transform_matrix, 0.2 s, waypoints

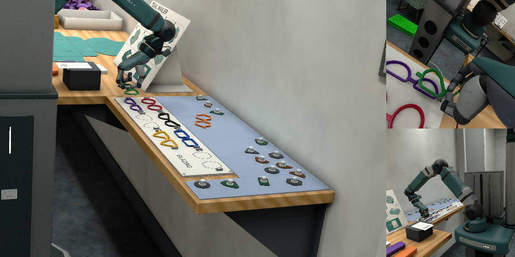R 59 -409 33, -10 1 -100, 8 100 0, 0, tips 17 35 106, 19 53 108, 7 45 63. Base. Camera -1953 197 653, 87 -37 -33, -36 -93 11
matrix: -0.992 0.081 -0.097 0.059 0.080 0.997 0.012 -0.409 0.097 0.004 -0.995 0.033; gripper: 0.000; thumb: 0.017 0.035 0.106; index: 0.019 0.053 0.108; middle: 0.007 0.045 0.063
base: 0.000 0.000 0.000

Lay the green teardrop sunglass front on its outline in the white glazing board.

matrix: -0.992 0.084 -0.099 0.059 0.083 0.997 0.008 -0.409 0.099 0.000 -0.995 0.033; gripper: 0.001; thumb: 0.019 0.051 0.097; index: 0.022 0.037 0.097
base: -0.001 0.000 0.000
